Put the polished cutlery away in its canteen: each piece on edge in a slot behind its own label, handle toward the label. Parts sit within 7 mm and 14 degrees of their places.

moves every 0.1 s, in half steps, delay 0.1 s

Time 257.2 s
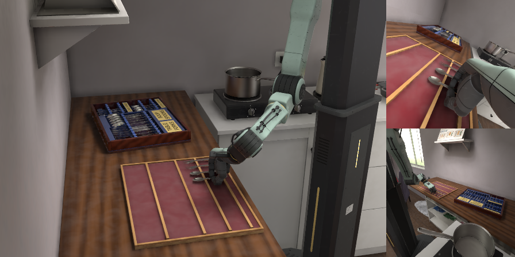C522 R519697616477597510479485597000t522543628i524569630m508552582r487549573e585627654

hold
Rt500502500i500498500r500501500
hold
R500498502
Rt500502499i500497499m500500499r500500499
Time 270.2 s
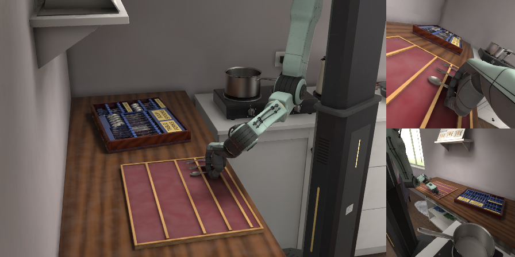C522 R516697626477597509478486596000t522544628i524569630m508553580r487549571e588630662

R500496500r500501498
R500494500t501502499m500500499
R500494500i500498500
R500492500
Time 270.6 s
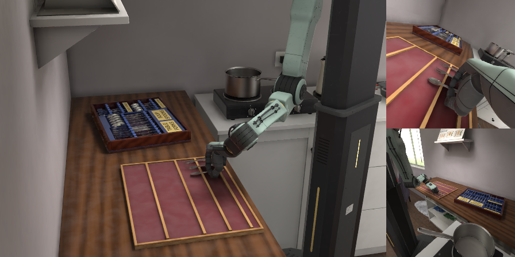C522 R516696626477597509478486596000t522544627i525569629m508553578r487550569e588631663

R500488500t500502500
R498476500500498500500i501497499
R494460503500494502500t500502500
R484442514500490504500
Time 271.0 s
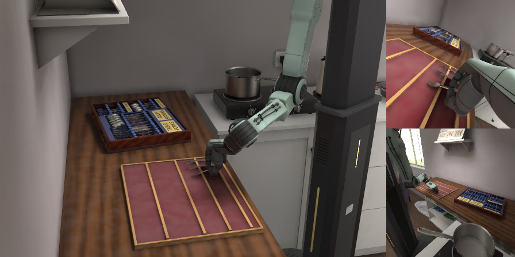C522 R516692626477597509477486596000t523545628i525568630m508553578r487550569e589631664

R477432532497490506500t500503499i500496498
R472442559498498504500
R469462583500506502500
R466482595500510502500
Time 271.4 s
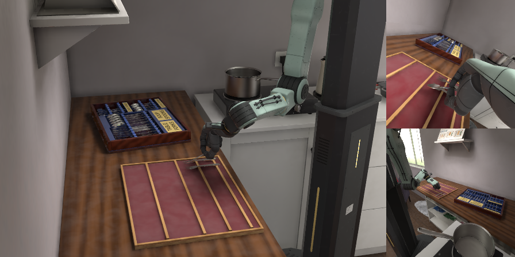C522 R510679636474596506473487595000t523545628i524568631m508553578r487550569e592633672

R466496597500510502500
R464500595
R460500594500502504500
R458502594499502506500
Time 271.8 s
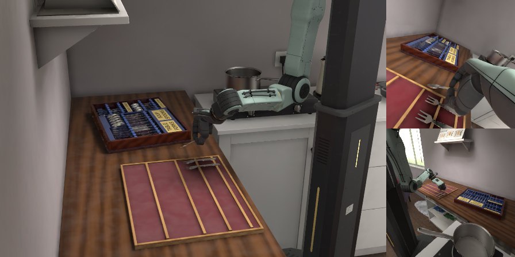C522 R502677657474596506478488597000t523546628i524568631m508553578r487550569e595634679

R458502594499502506500
R458500596
R458500594499502506500
R458500594499502506500
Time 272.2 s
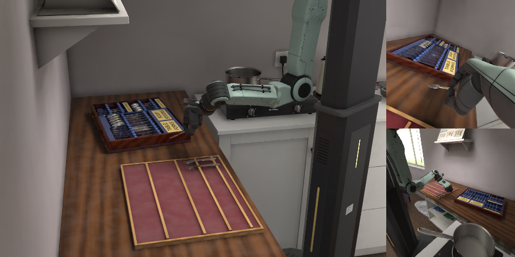C522 R493677678472596505480489597000t523546628i524568631m508553578r487550569e597634683

R458502594499500506500
R458502594499500506500
R458500594499502506500
R458500594499502506500
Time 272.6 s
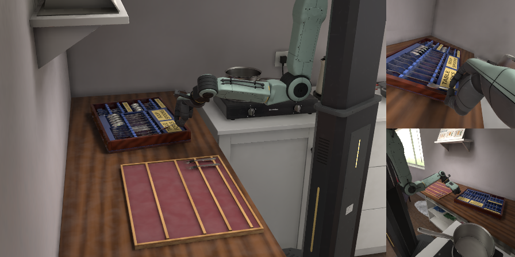C522 R483677699468595503480490597000t523546628i524568631m508553578r487550569e595634684

R456500594500502504500
R456500594500502504500t499502500
R456500596499502506500
R458502596499502506500
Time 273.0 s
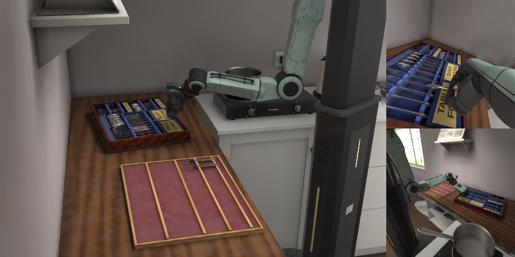C522 R474677720466594502481491598000t523545628i524568631m508553578r487550569e587633686

R458500594497502506500
R458500594
R458500594500500504500
R456500594499502506500
